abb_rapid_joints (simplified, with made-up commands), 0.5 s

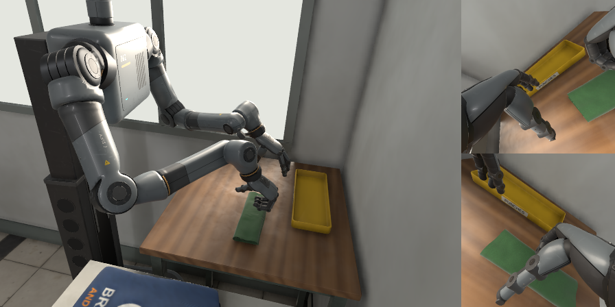R joints 18 26 -43 101 14 -74 58, 535 -76 43, -18 16 -97, 98 -6 -19, 49, tips 49 -32 109, 23 33 95, 6 35 91, -12 32 90. L joints 13 13 -32 103 -1 -74 32, 563 85 87, -1 1 -100, -99 13 1, 96, tips 17 11 122, 29 -104 124, 6 -105 125, -18 -105 121. Torso joints 809. Base. Camera 495 -880 651, -7 88 -47, 99 10 5
T_ROB_R: MoveAbsJ [17.9,25.7,-42.8,101.5,14.2,-74.1,57.6], v10, fine, tool0;
T_ROB_R: g_MoveTo 49.1;
T_ROB_R: Set_thumb [49.1,-32.1,108.8];
T_ROB_R: Set_index [22.9,32.5,95.5];
T_ROB_R: Set_middle [5.6,34.5,91.5];
T_ROB_R: Set_ring [-11.8,31.6,89.7];
T_ROB_L: MoveAbsJ [12.8,13.1,-32.1,102.7,-0.9,-74.1,31.6], v10, fine, tool0;
T_ROB_L: g_MoveTo 96.0;
T_ROB_L: Set_thumb [17.0,11.2,122.3];
T_ROB_L: Set_index [28.9,-104.4,123.9];
T_ROB_L: Set_middle [5.6,-105.1,124.7];
T_ROB_L: Set_ring [-17.8,-104.9,121.1];
Set_torso [809.2];
Set_base [0.0,0.0,0.0];

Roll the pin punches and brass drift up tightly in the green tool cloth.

T_ROB_R: MoveAbsJ [10.6,26.2,-46.2,108.4,6.0,-76.5,65.3], v150, fine, tool0;
T_ROB_R: g_MoveTo 49.0;
T_ROB_R: Set_thumb [49.0,-31.7,109.0];
T_ROB_R: Set_index [22.9,32.4,95.4];
T_ROB_R: Set_middle [5.6,34.1,91.8];
T_ROB_R: Set_ring [-11.8,32.0,89.3];
T_ROB_L: MoveAbsJ [12.8,13.0,-32.1,102.6,-0.9,-74.1,31.6], v10, fine, tool0;
T_ROB_L: Set_thumb [17.1,11.4,122.3];
T_ROB_L: Set_index [29.0,-103.9,123.9];
T_ROB_L: Set_middle [5.6,-105.3,124.7];
